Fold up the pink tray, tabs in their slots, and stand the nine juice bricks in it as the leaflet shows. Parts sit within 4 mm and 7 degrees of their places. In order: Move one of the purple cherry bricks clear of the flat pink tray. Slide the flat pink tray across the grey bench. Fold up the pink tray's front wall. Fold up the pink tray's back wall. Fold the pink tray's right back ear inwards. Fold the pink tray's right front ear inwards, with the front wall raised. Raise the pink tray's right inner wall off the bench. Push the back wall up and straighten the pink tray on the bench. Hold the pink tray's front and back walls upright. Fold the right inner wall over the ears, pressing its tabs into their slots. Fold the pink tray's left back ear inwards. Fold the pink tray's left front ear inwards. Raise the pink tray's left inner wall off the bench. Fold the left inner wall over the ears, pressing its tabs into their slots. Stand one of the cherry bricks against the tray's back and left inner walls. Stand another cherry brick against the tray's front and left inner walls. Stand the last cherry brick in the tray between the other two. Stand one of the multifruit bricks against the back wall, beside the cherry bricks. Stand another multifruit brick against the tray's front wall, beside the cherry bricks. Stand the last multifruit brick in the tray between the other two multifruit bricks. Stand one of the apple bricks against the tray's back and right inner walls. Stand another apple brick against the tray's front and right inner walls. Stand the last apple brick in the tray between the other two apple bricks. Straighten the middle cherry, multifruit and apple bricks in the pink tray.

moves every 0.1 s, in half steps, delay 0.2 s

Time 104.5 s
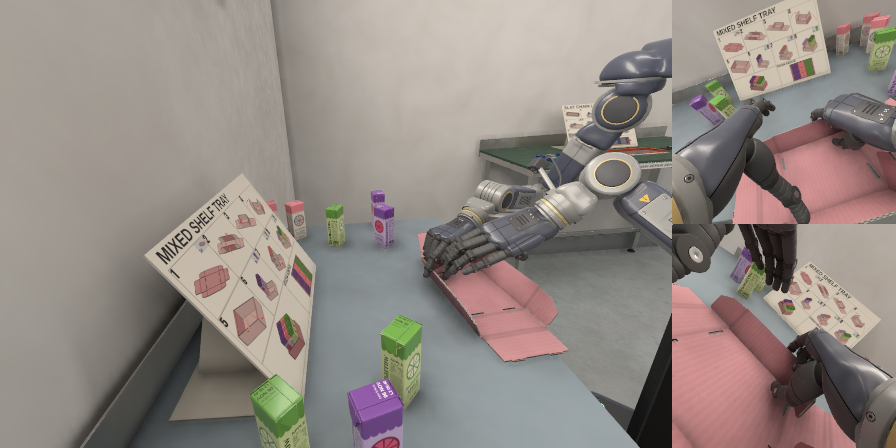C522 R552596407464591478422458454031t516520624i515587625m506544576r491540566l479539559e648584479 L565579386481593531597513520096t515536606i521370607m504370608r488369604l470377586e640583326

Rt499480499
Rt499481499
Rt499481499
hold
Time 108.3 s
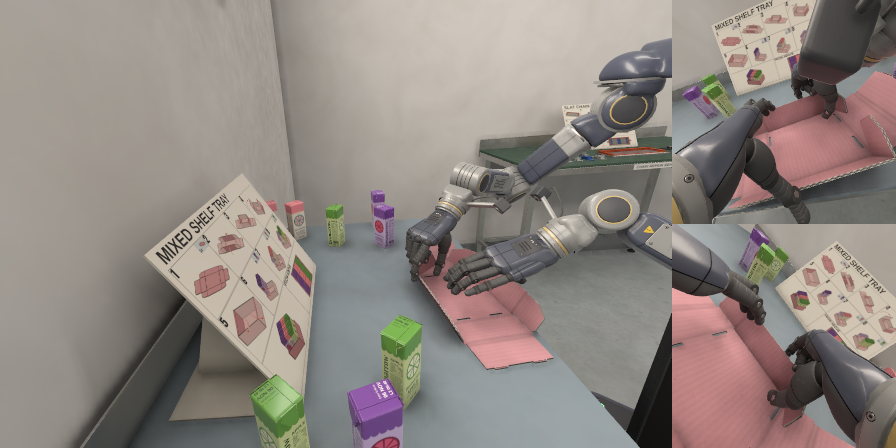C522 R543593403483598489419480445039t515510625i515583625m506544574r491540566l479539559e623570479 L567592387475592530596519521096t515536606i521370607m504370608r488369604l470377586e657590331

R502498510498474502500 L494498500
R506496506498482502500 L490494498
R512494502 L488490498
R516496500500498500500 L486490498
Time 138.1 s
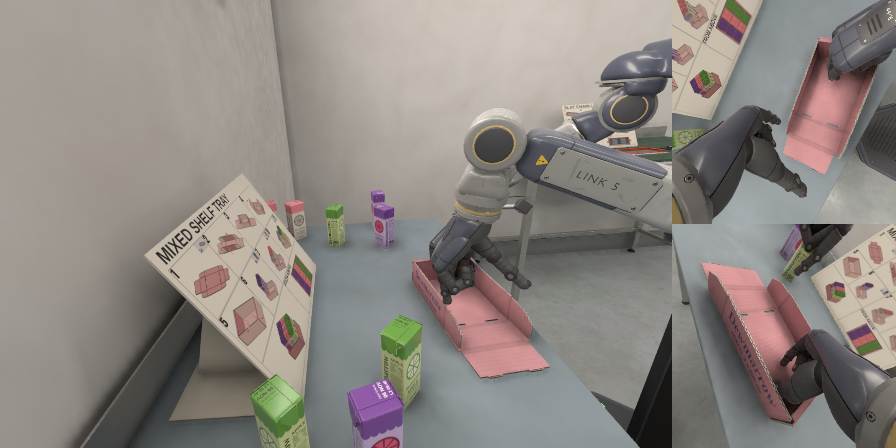C522 R559599402501600500424501435011t515529624i515566625m507543574r490540566l479539560e618562484 L551574355546587481575451456072t515512623i515394623m506457575r490460566l478461559e608544317

Rt499491501i498515502
Rt498486503i498517503
Rt498487503i498518503
Rt498486503i498519503
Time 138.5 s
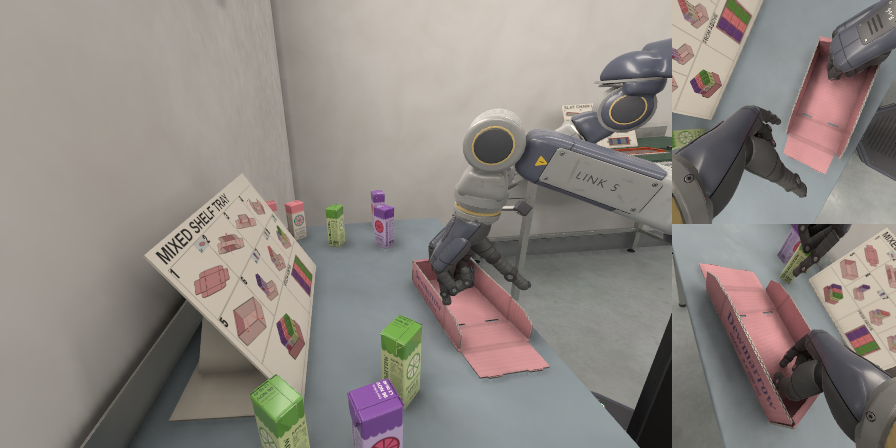C522 R558599402499600499424498435003t517536622i516563624m507543574r490540566l479539560e620563485 L551574355546587481575451456072t515512623i515394623m506457575r490460566l478461559e608544317

Rt498485503i498520503 L494510494
Rt498483502i498521502 L486526486500498500500
Rt498485502 L484544484
Rt499488501 L492560492
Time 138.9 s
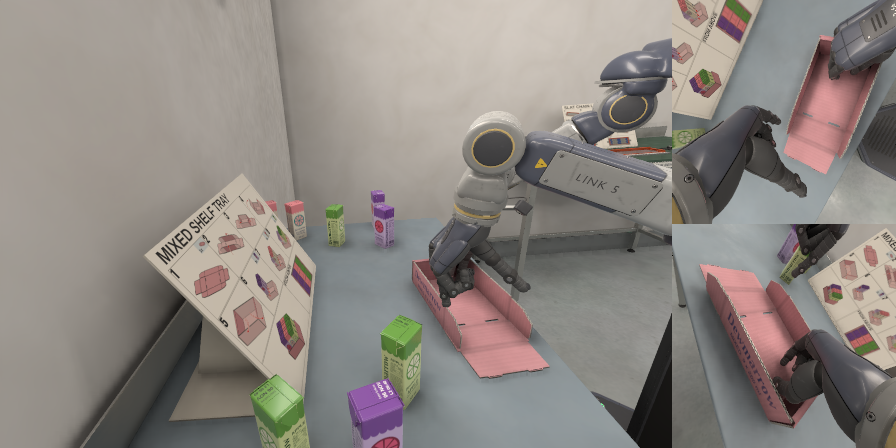C522 R558599402499600498424498435013t516529624i515570626m507543574r490540566l479539560e620563485 L550575354546587482575451456072t515512623i515394623m506457575r490460566l478461559e608544317

Rt499489501 L500564498
Ri499505501 L506556500
Rt499490502i499502501 L520536498500502500500e520522486
Ri500500501 L538514497500504500500
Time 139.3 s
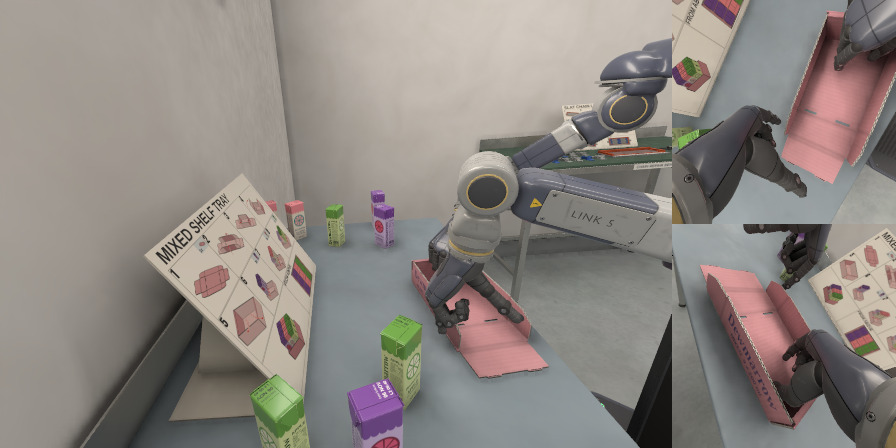C522 R558599402499600499424498435023t515523624i514579626m507543574r490540566l479539560e619563485 L549588353547587482575450457072t515512623i515394623m506457575r490460566l478461559e610549317

Rt500491502i500499500 L546504499502512502500
Ri501498500 L542502503504522506500
Ri501496499 L536504511504534510500i501502501
Rt500492501i501495499 L530506520506546516500
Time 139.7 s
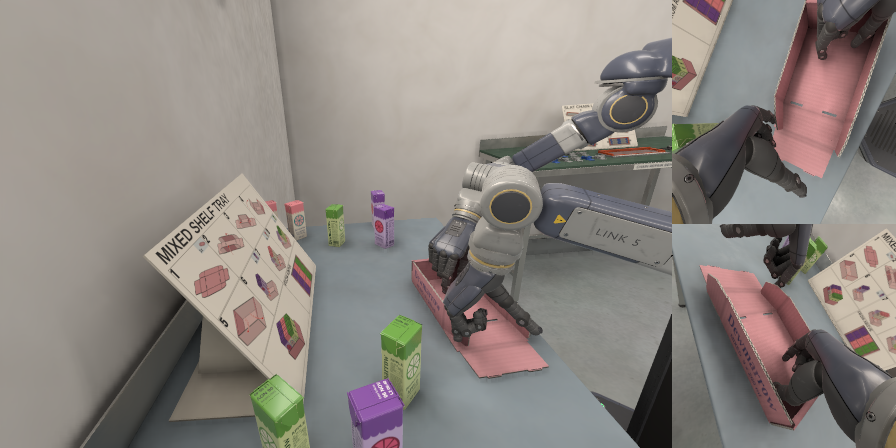C522 R558599401499600499424498435023t514523624i514578627m507543574r490540566l479539560e619563485 L557591352544588480573452451072t515512623i515393623m506457575r490460566l478461559e616555313

Ri501493499 L518506530508554518500i501502501
Rt500493501i501492499 L503504536508556518500
Ri501491499 L487504538508554518500e494496504
Ri501491499 L473502536506548514500
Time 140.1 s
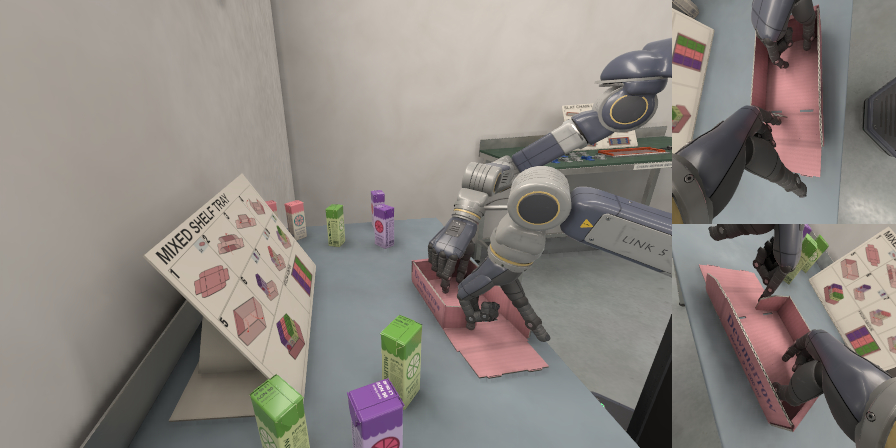C522 R558599401499600499424499435023t515522624i514577626m507543574r490540566l479539560e619562484 L561593356523593472556464425071t515512623i515395624m506457575r490460566l478461559e622561310

Rt500494502i501492500 L468500530502538510500
L470500522500526506500i501498499
Ri501494499 L470500518498516504500
Rt501494501i501494499 L470502516498514504500
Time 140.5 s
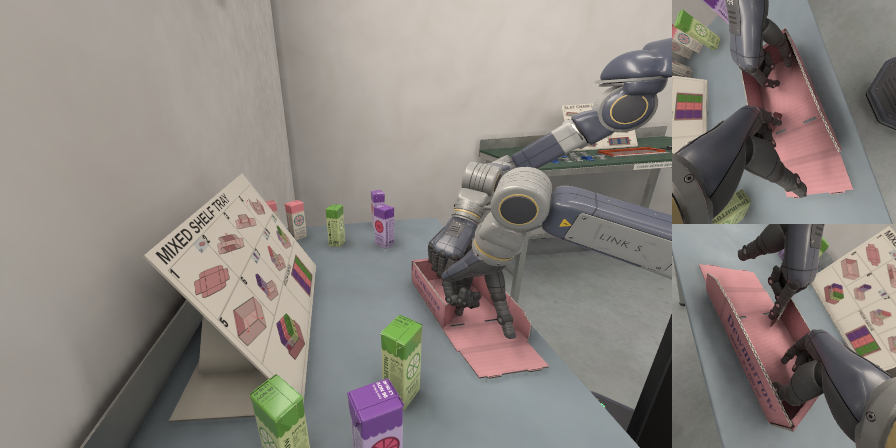C522 R558599401500600500424500435020t515523625i515571626m507543574r490540566l479539560e619562484 L555593363504595470531470410070t515512623i515397624m506457575r490460566l478461559e619559313

Ri500497499 L484496510500510504500i500497499
Ri499503500 L506486498i499499499
L524478486500492498500i499501500
Ri500504501 L536476479500474494500i499503501
